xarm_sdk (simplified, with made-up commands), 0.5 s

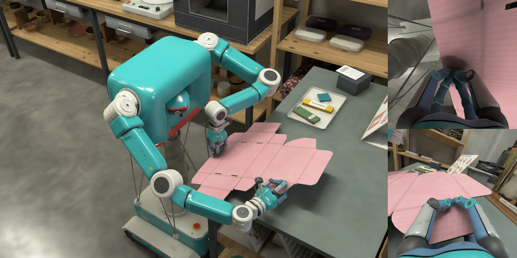R 635 -104 99, 19 98 0, 87 -17 -46, 0, tips 0 -6 122, 8 0 123, 0 7 123, -7 0 123. L 274 13 -16, 1 1 -100, 78 62 1, 0, tips 0 5 122, 6 0 122, 0 -5 122, -6 0 122. Base. Camera 1015 -1046 1206, -48 59 -65, 80 59 -6
right.set_servo_cartesian([635.1, -104.4, 98.6, -90.2, -62.3, -10.8])
right.set_gripper_position(0)
right.move_thumb(0.0, -6.5, 121.8)
right.move_index(7.7, 0.0, 122.6)
right.move_middle(0.0, 6.8, 122.6)
right.move_ring(-6.9, 0.0, 122.9)
left.set_servo_cartesian([274.1, 12.5, -15.6, 179.5, -0.1, 128.4])
left.set_gripper_position(0)
left.move_thumb(0.0, 5.3, 122.1)
left.move_index(5.9, 0.0, 122.3)
left.move_middle(0.0, -5.2, 122.1)
left.move_ring(-6.1, 0.0, 122.5)
base.move(0.0, 0.0, 0.0)

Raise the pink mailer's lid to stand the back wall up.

right.set_servo_cartesian([635.4, -105.5, 92.1, -87.9, -64.2, -12.5])
right.move_thumb(0.0, 21.8, 96.5)
right.move_index(-31.2, 0.0, 78.7)
right.move_middle(0.0, -33.3, 77.3)
right.move_ring(34.1, 0.0, 76.5)
left.set_servo_cartesian([307.5, 10.9, 25.7, 165.9, 9.4, 127.3])
left.move_thumb(0.0, -22.3, 96.7)
left.move_index(-32.5, 0.0, 81.6)
left.move_middle(0.0, 32.3, 81.3)
left.move_ring(33.0, 0.0, 80.9)
